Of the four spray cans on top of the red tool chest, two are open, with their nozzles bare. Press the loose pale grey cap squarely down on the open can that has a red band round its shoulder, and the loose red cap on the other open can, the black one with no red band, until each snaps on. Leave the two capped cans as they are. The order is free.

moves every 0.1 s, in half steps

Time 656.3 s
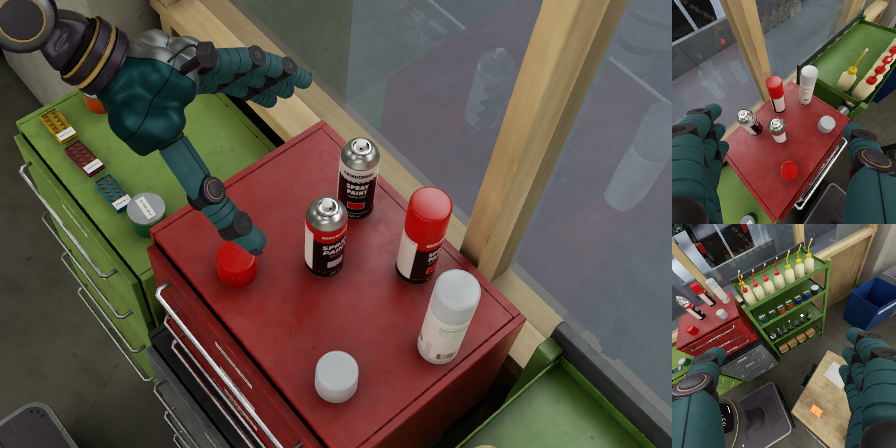C559 R414716198573560531521523405202t500381732i537616735m500616735r463616735e281630252 L482727413574567496488507401202t500620732i537383734m500383734r463383734e315638386

R498496502 L498498502
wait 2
R499496504e500508502 L499496504e498508498
Re499514504 Le499516496
Re497518503 Le497520493
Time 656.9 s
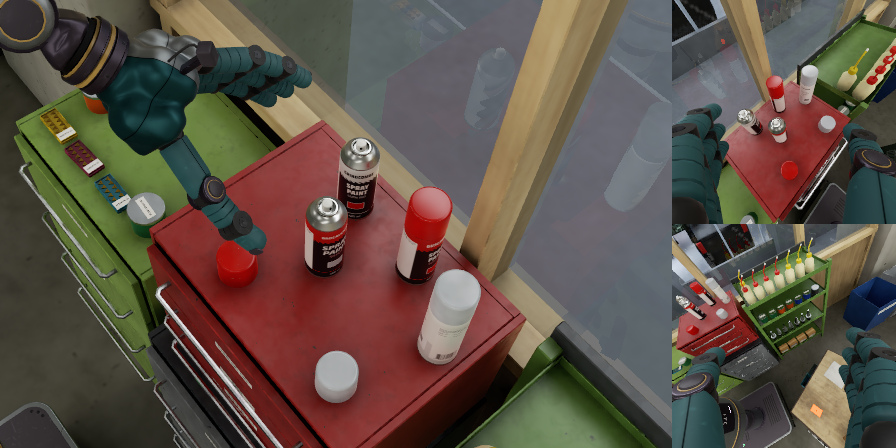C559 R414716199573560531522523405202t500381732i537616735m500616735r463616735e281631252 L482727413574567496488507401202t500620732i537383734m500383734r463383734e315640385

Re497518503 L498496502e495520493
Re497522503 Le496524491
Re497526505 Le496528491
Re497530505 Le496532491
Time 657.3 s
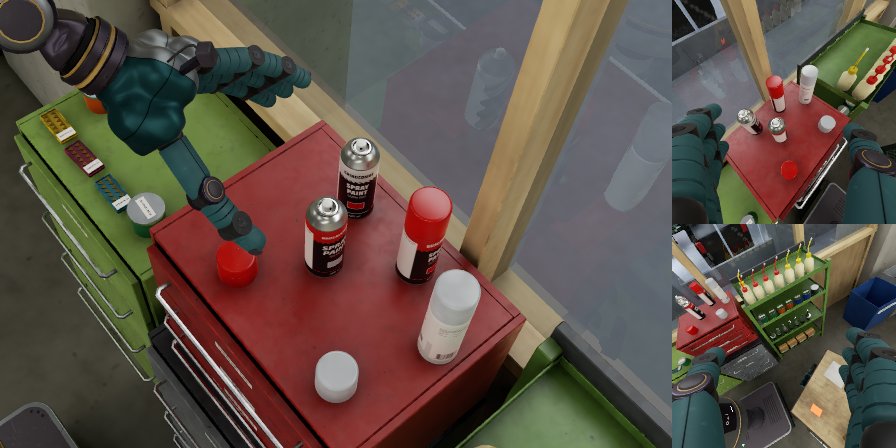C559 R414716198573560531521523405202t500381732i537616735m500616735r463616735e280636253 L482727413574567496488507401202t500620732i537383734m500383734r463383734e315644383

Re497532505 L500496502e496534491
R498496502e499534506 Le498536491
Re499538506 Le497540493
Re497540503 Le497542493
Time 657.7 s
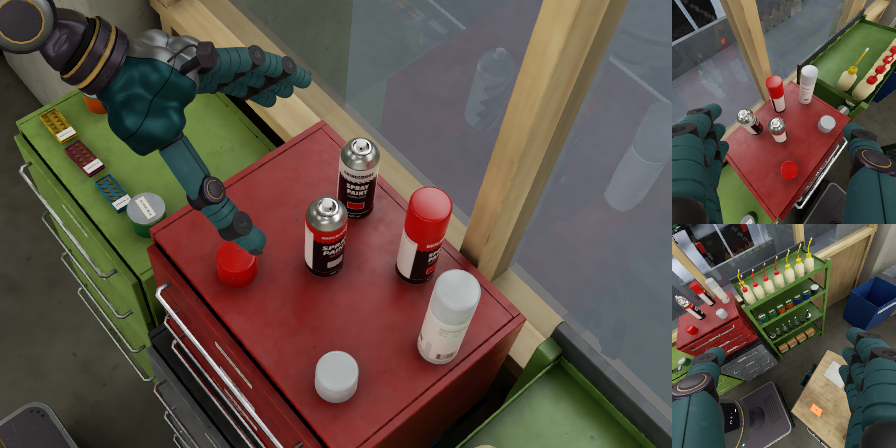C559 R414716198573561531521523405202t500381732i537616735m500616735r463616735e279643255 L482727413574567496488507401202t500620732i537383734m500383734r463383734e314652380

Re497540503 Le497542493
Re499540504 Le497540493
Re499540504 L498496502e499540494
Re500540502 Le499540494
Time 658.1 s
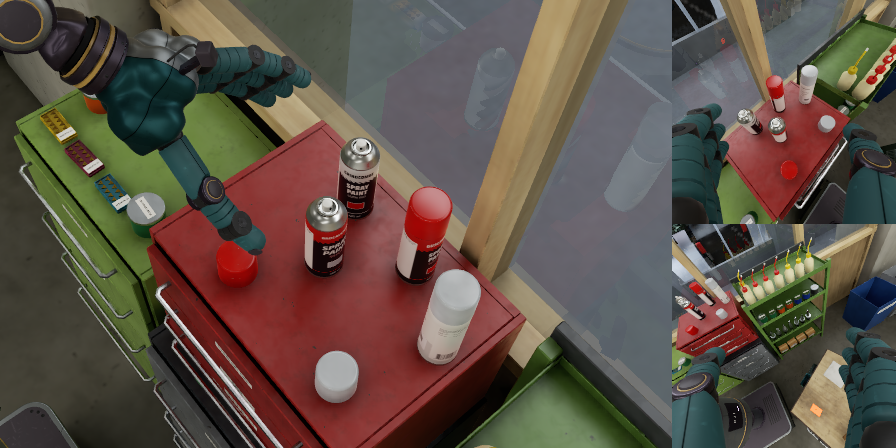C559 R414716198573561531521523405202t500381732i537616735m500616735r463616735e279652256 L481727413574567496488507401202t500620732i537383734m500383734r463383734e314661378

Re500540502 Le501540496
Re502540502 Le501540496
Re502540500 L500498502e503540497
Re502542500 Le503540497
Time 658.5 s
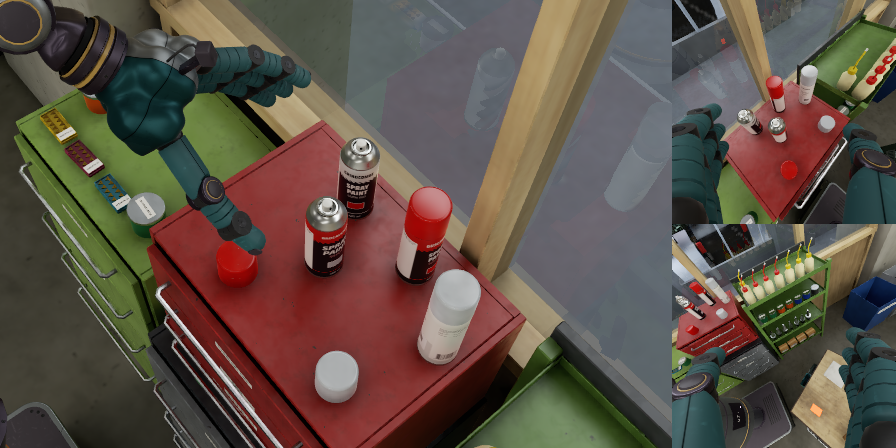C559 R414716198573561531521523405202t500381732i537616735m500616735r463616735e279660256 L481727413574567496488507401202t500620732i537383734m500383734r463383734e314669376

Re502542498 Le503540497
Re502542498 L500498502e503540497
Re502542498 Le505538497
Re502542498 Le504538499
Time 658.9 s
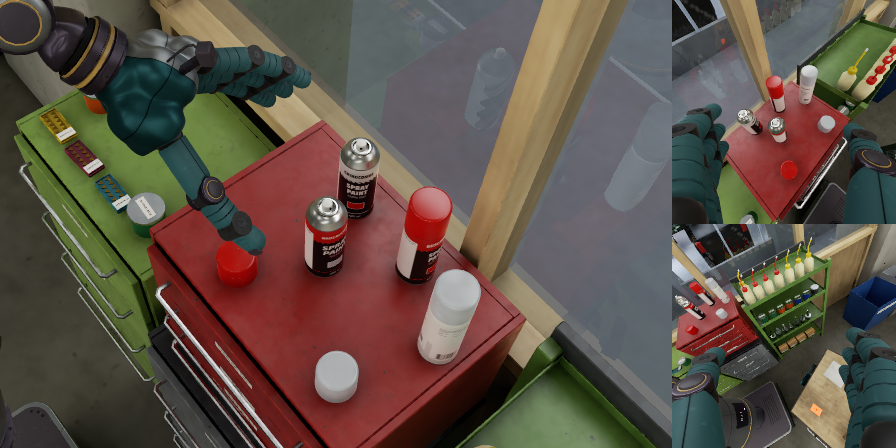C559 R414716199573561531521523405202t500381732i537616735m500616735r463616735e279669257 L482727413574567496488507401202t500620732i537383734m500383734r463383734e315677375

R500498502e505542497 Le504538499
Re505542497 Le504538499
Re505538497 Le504536499
R498498502e503532497 L500500502e504528499
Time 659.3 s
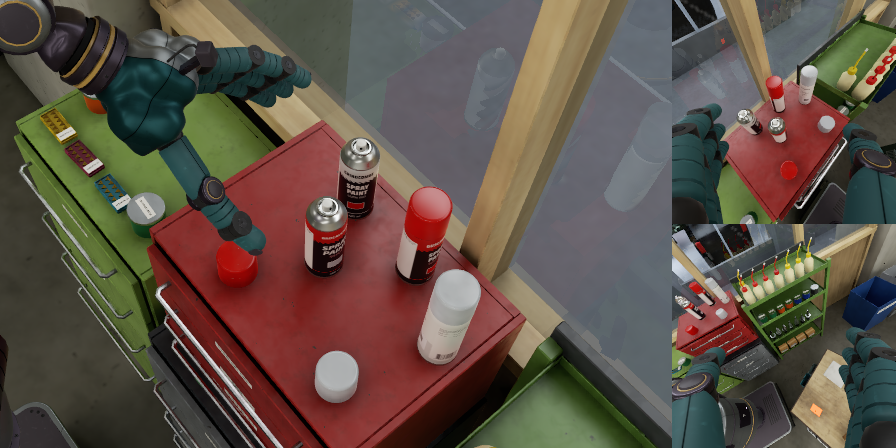C559 R414716198573561531521523405202t500381732i537616735m500616735r463616735e280678256 L482727413574567496488507401202t500620732i537383734m500383734r463383734e316685374

Re503524497 Le502522498
Re502518498 Le502518500
hold
R500498502e502512498 Le500510500
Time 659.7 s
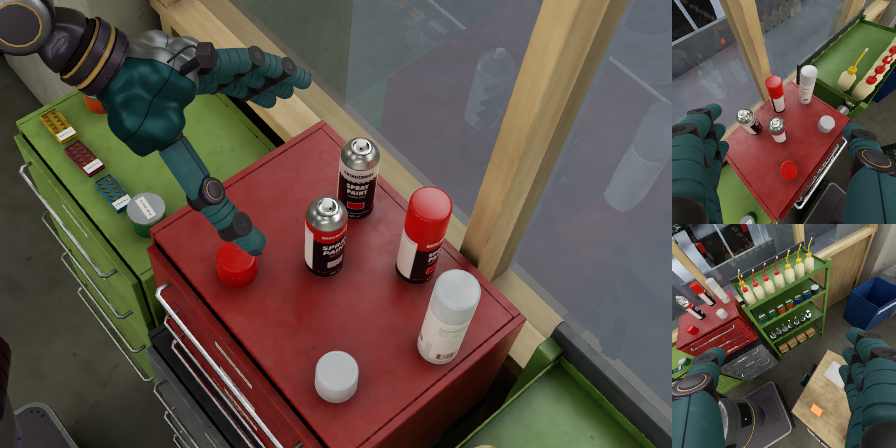C559 R414716199574560531522523405202t500381732i537616735m500616735r463616735e280682256 L482727413574567496488507401202t500620732i537383734m500383734r463383734e317689374

Re502510498
L498500502
hold
hold
hold
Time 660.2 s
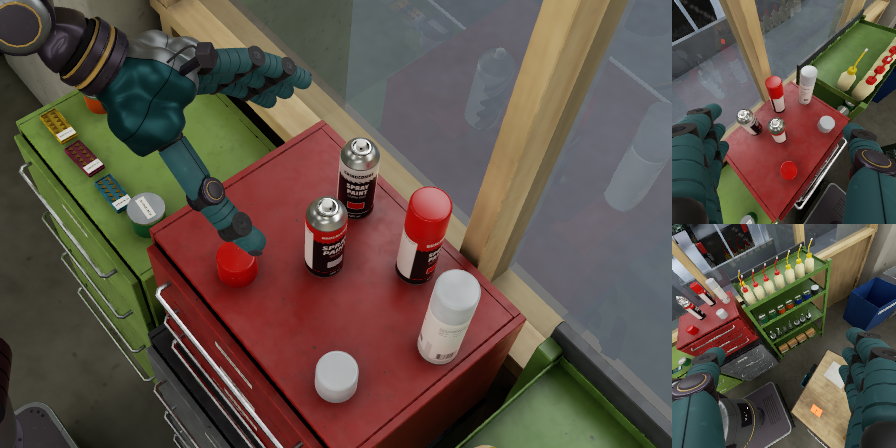C559 R414716199573560531522523405202t500381732i537616735m500616735r463616735e281683256 L482727413574567496488507401202t500620732i537383734m500383734r463383734e317690374

L502506492t500494500i500506500m500506500r500506500
R498498502 L507516477500498502500t500489500i500511500m500511500r500511500
L515530458499496506500t500489500i500512500m500512500r500512500
L521540443498494508500t500491500i500511500m500511500r500511500
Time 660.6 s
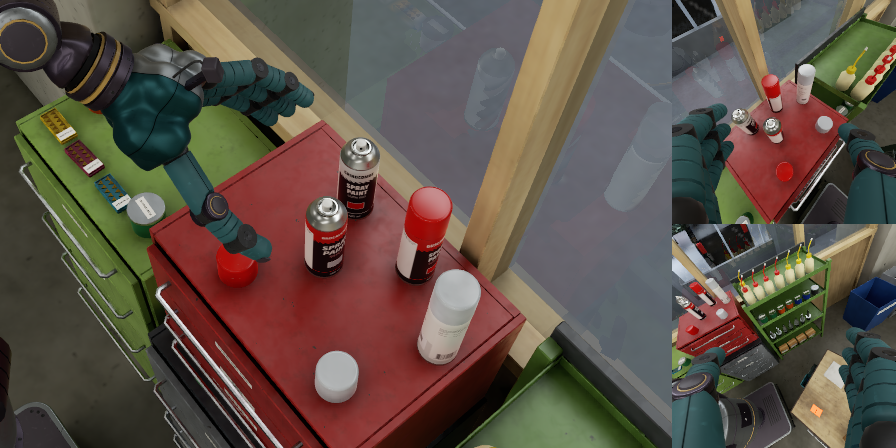C559 R414716199574560531522523405202t500381732i537616735m500616735r463616735e281683256 L483731408573569496489506401187t500609732i537394735m500394735r463394735e319689371

L527548432498492510500t500493500i500511500m500511500r500511500
L528552428497490512500t500494500i500511500m500511500r500511500e533482462
L528554426495490513500t500494500i500511500m500511500r500511500e532484484
L527554424495490513500t500493500i500511500m500511500r500511500e534486501
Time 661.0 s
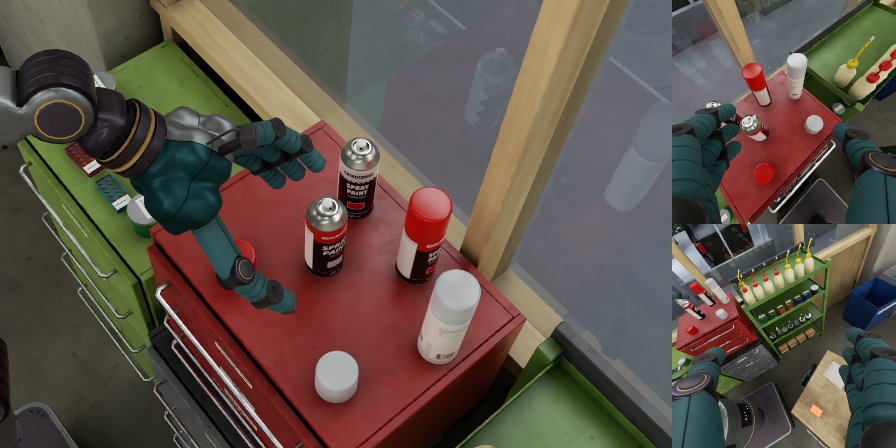C559 R414716198574560531522523405202t500381732i537616735m500616735r463616735e280683256 L490742393566575501497504400164t500601733i537409735m500409735r463409735e325685363

L528554426495492513500t500492499i500511500m500511500r500511500e540484505
L529554424495492513500t500491499i500511500m500511500r500511500e548482506
L532558429495492513500t500490499i500511500m500511500r500511500e554480506
L533562434495492511500t500490500i500505500m500505500r500505500e559480501
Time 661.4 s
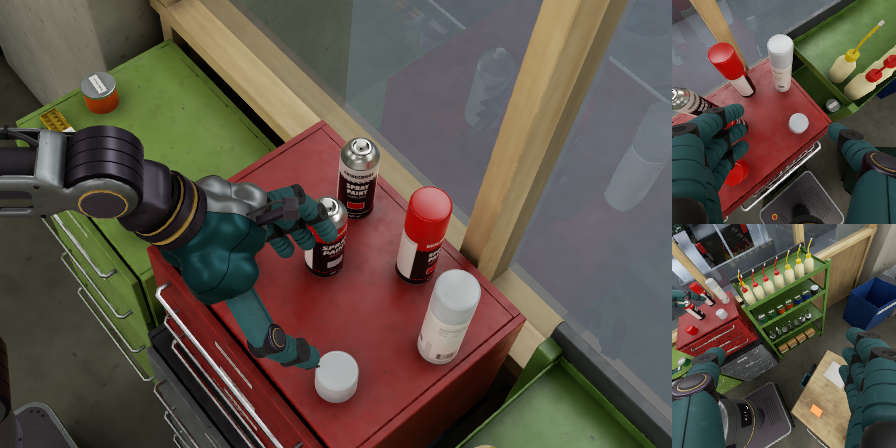C559 R414716198574560531522523405202t500381732i537616735m500616735r463616735e280683256 L496755377558582505506502400140t500591732i537423735m500423735r463423735e336681362

L537568445496494509500t500490500i500505500m500505500r500505500e560482505
L536568457497498505500t500489500
L532564476t500501500i500501500m500501500r500501500
L527554489496502499500t500495500i500504500m500504500r500504500
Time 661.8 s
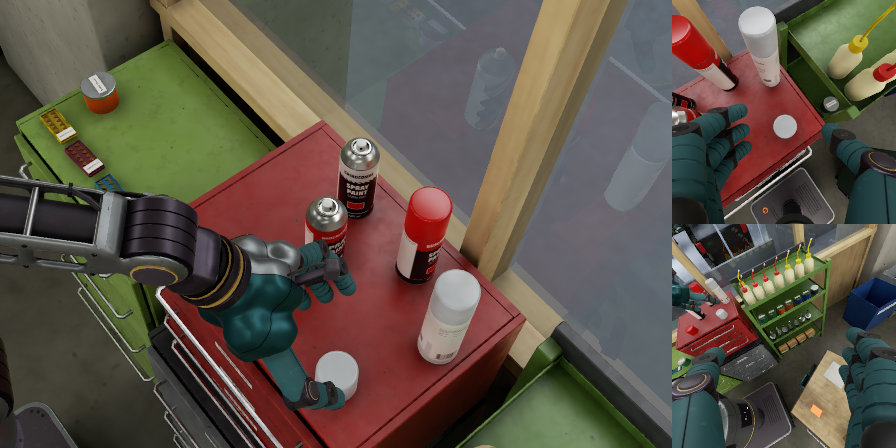C559 R414716198574560531522523405202t500381732i537616735m500616735r463616735e280683256 L504770367552585506510501400126t500581732i537427735m500427735r463427735e349677361

L519540498t500498500i500501500m500501500r500501500
L512526503t500496500
L503512503t500489500i500504500m500504500r500504500
L500500502t500497500i500499500m500499500r500499500
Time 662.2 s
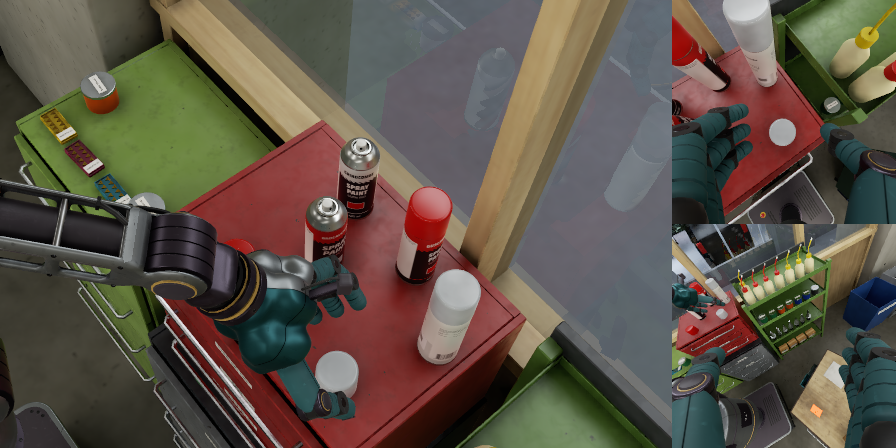C559 R414716198574560531522523405202t500381732i537616735m500616735r463616735e280683256 L507777367552585505509500400122t500579732i537428735m500428735r463428735e354677362

Lt500498500
hold
hold
hold
L499496504
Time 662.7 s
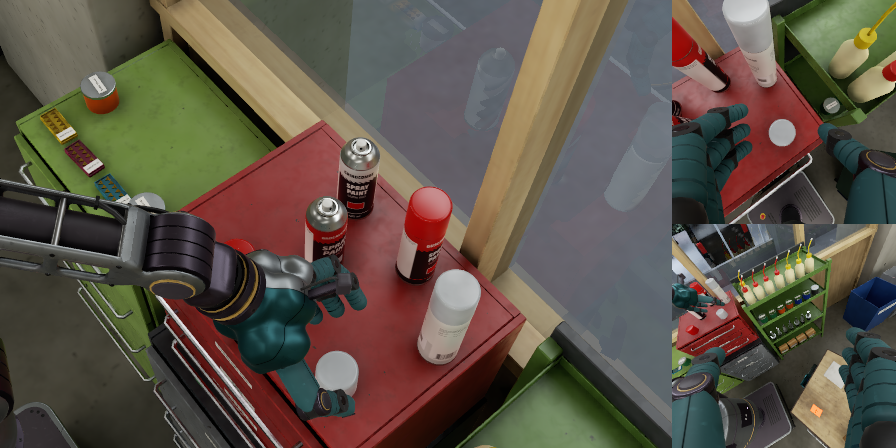C559 R414716198574560531522523405202t500381732i537616735m500616735r463616735e280683256 L507777367553585504509500400118t500575732i537428735m500428735r463428735e353677363

L497494505
hold
hold
hold
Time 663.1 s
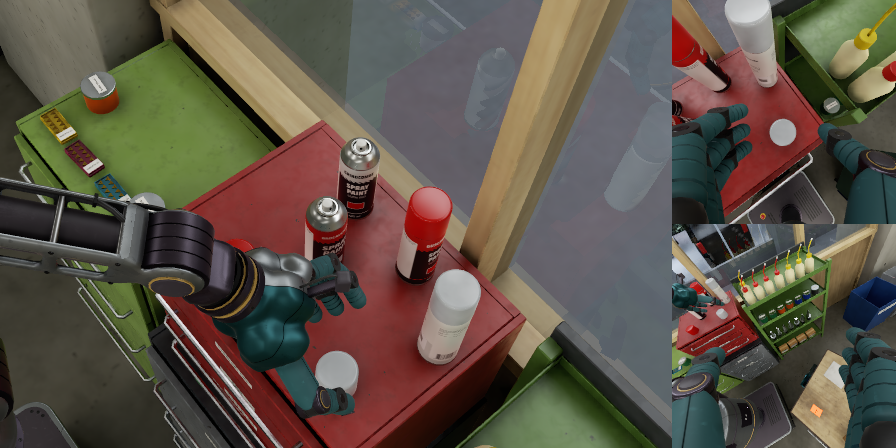C559 R414716198574560531522523405202t500381732i537616735m500616735r463616735e280683256 L507777367553585504509500400118t500575732i537428735m500428735r463428735e353677363

L499512504t500498500i500502500m500502500r500502500
L499530506t500492500i500508500m500508500r500508500
L496550507t500488500i500512500m500512500r500512500
L494562507t500488500i500512500m500512500r500512500
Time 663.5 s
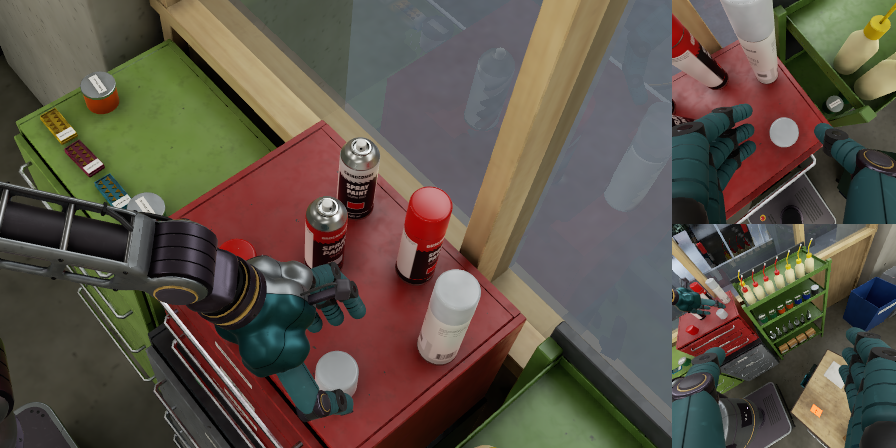C559 R414716198574560531522523405202t500381732i537616735m500616735r463616735e280683256 L507783368553585504509500400105t500568732i537435735m500435735r463435735e355676363

L497560505t500489500i500512500m500512500r500512500
L498550502t500488500i500512500m500512500r500512500
L496538501t500488500i500512500m500512500r500512500
L495526503t500488500i500512500m500512500r500512500
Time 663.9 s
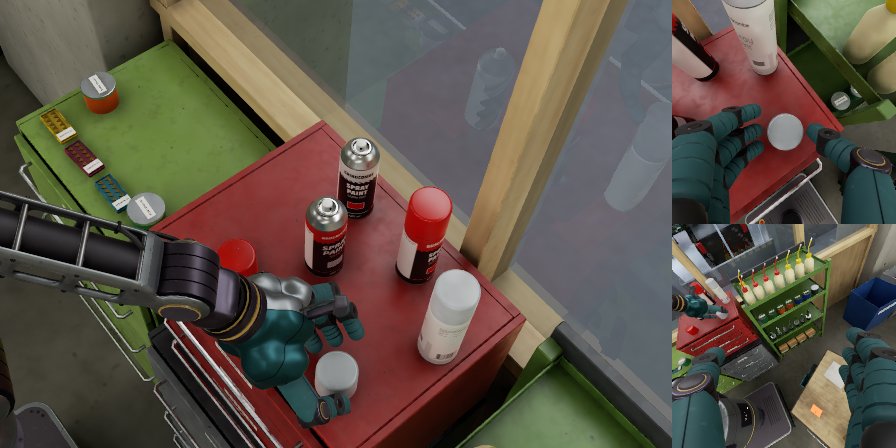C559 R414716198574560531522523405202t500381732i537616735m500616735r463616735e280683256 L507795368553585504509500400076t500554732i537450735m500450735r463450735e359676363

L496512501t500499500i500501500m500501500r500501500
Lt500495499i500503499m500503499r500503499
Lt500497500i500503500m500503500r500503500
Lt500495500i500505500m500505500r500505500
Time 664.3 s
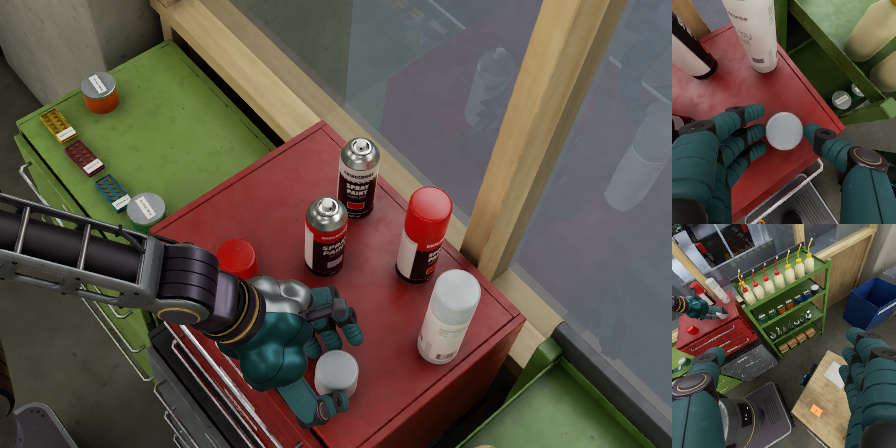C559 R414716198574560531522523405202t500381732i537616735m500616735r463616735e280683256 L507797368553585505509500400063t500548732i537456734m500456735r463456734e360676363

Lt500499500i500499500m500499500r500499500
Lt500495499i500501500m500502500r500501500
L500496502t500490498i500503499m500505499r500503499
L500486502t500488497i500506499m500507499r500506499
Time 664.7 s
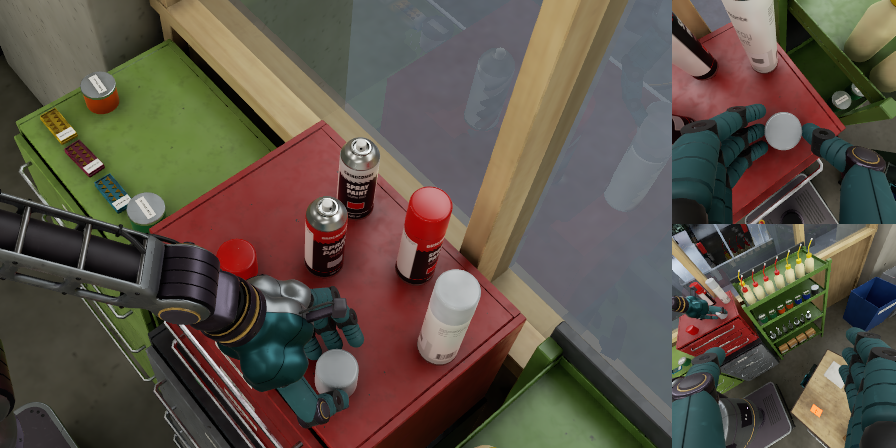C559 R414716198574560531522523405202t500381732i537616735m500616735r463616735e280683256 L507797368553585504509500400061t500545732i537458734m500456735r463458734e360676363

L497470503m500508498
L494450507t500490498i500505499m500511498r500505499
L489436512t500493499m500510498
L482424527500496500500t500495499i500501500m500509498r500501500
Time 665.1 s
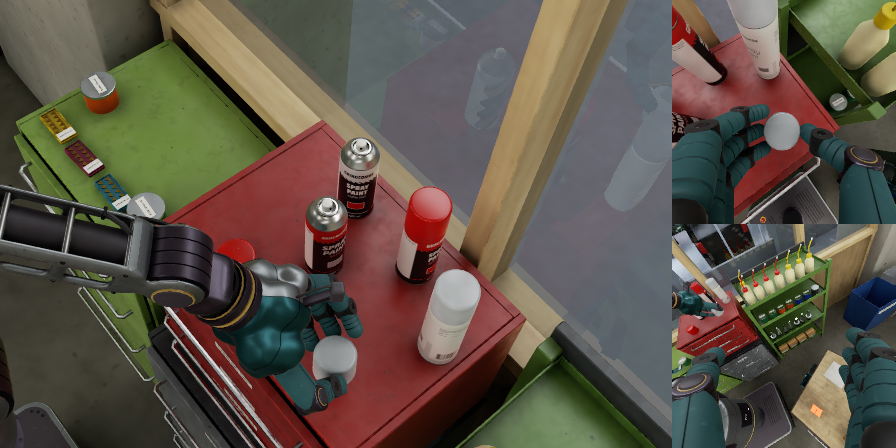C559 R414716198573560531522523405202t500381732i537616735m500616735r463616735e280683256 L506788369553585504509500400058t500541731i537464733m500455735r463464733e355676363

L475418542500494500500t500498500i500499501m500508499r500499501
L465422556500494500500t500499500i500498501m500507499r500498501
L460428563500492500500t500500501i500498501m500506499r500498501
L456434568502490502500t500501500i500498500r500498500e456512505
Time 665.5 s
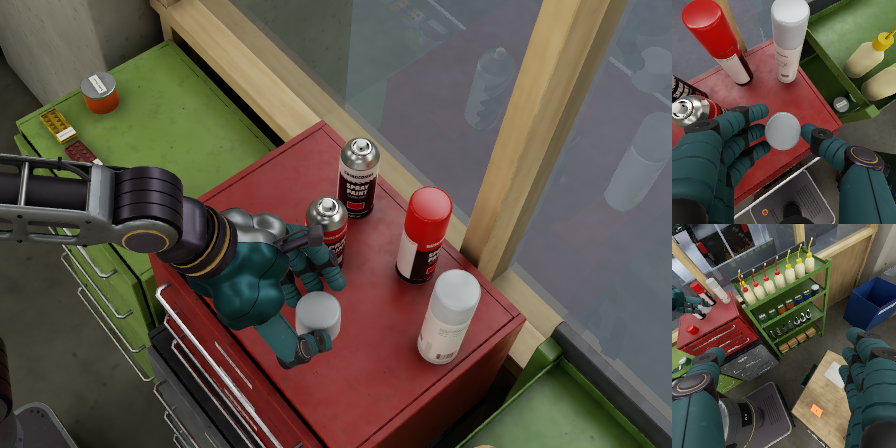C559 R414716199573560532522523405202t500381732i537616735m500616735r463616735e281683256 L498770381553584507514499401059t500543732i537462734m500456735r463462734e344679363

L454436572502490502500i500498500m500505499r500498500e461510508
L456438572502490502500m500504499e466510499
L456438572502490502500i500499500e469510503
L454438570502490502500t500497499m500505499e470510506
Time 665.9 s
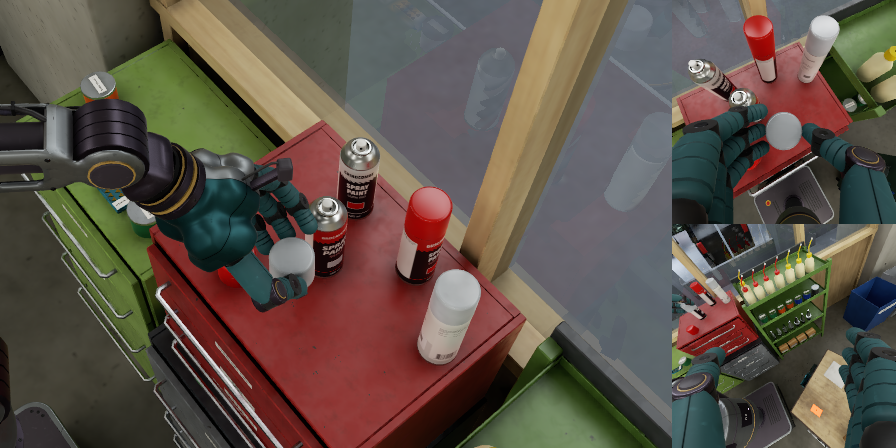C559 R414716198573560531522523405202t500381732i537616735m500616735r463616735e281684256 L490759394553584509519499402060t500545732i537461734m500457735r463461734e335682365

L454438570502490500500t500496499i500501500r500501500e475508501
L459444565502490500500t500495499m500506499
L465452556503492503500
L474464543
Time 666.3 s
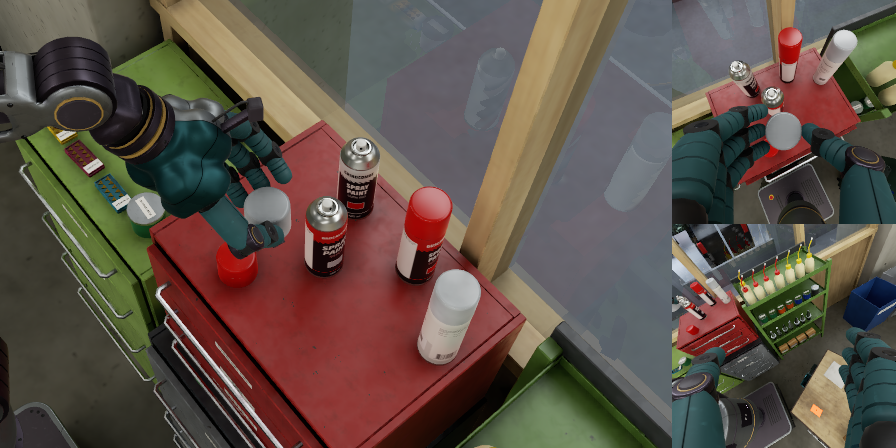C559 R414716198574560531522523405202t500381732i537616735m500616735r463616735e281683256 L480746408552584513525499403059t500544732i537461734m500457735r463461734e329683366

L483476531502496502500m500505499
L490486516t500497499
Lt500497500
Lt500498500i500499500r500499500
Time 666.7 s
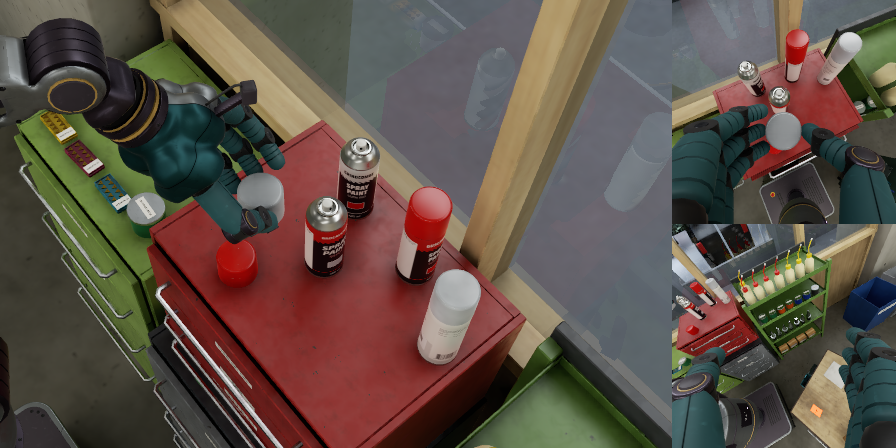C559 R414716198574560531522523405202t500381732i537616735m500616735r463616735e281683256 L478744410551585513526499404059t500544732i537461734m500457735r463461734e329684366

Lm500504499
L501498504
L514498511
L529498517
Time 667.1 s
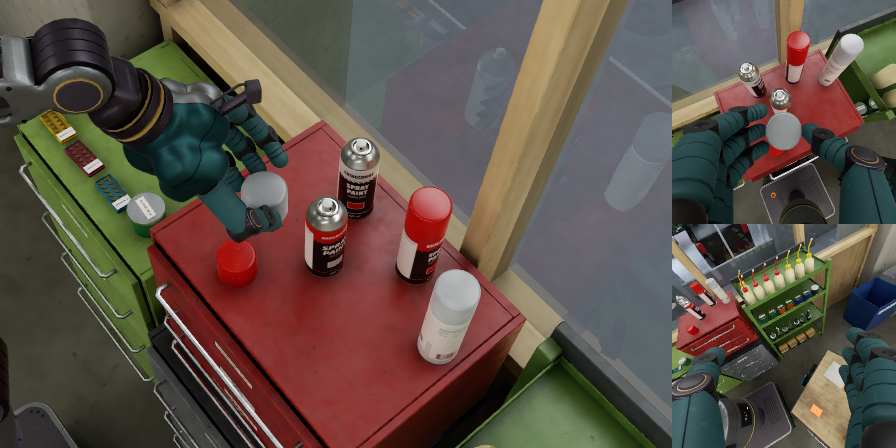C559 R414716198574560531522523405202t500381732i537616735m500616735r463616735e281683256 L480744412551585514526500404060t500545732i537461734m500457735r463461734e330683366

L550498523m500505499
L561500528
L561500528
L554498524
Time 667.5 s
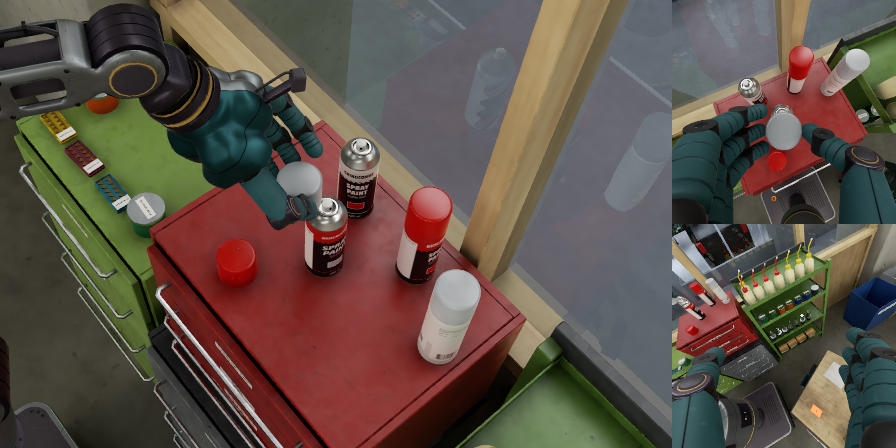C559 R414716198574560531522523405202t500381732i537616735m500616735r463616735e280683256 L492744416550586513526500404060t500545732i537461734m500457735r463461734e343679370

L543498520
L533500517
L524508513
L516518510
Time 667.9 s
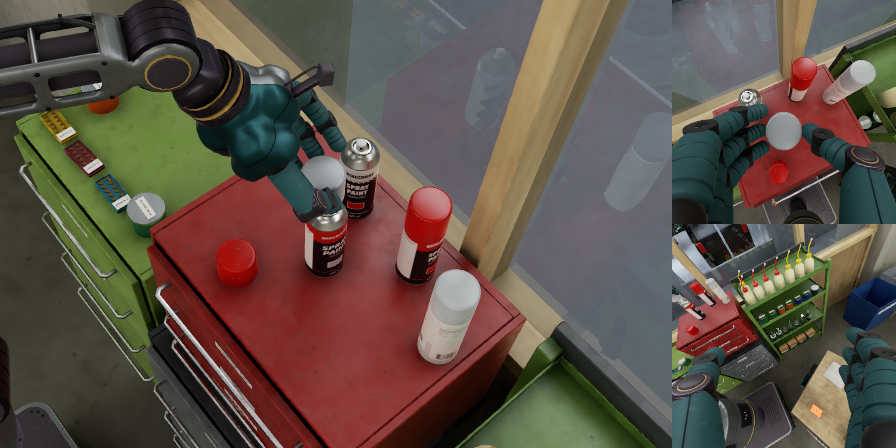C559 R414716199574560531522523405202t500381732i537616735m500616735r463616735e280683256 L500746420550586513526500404060t500545732i537461734m500457735r463461734e351678373

L509528506
L503532503
L498536502
L496540501
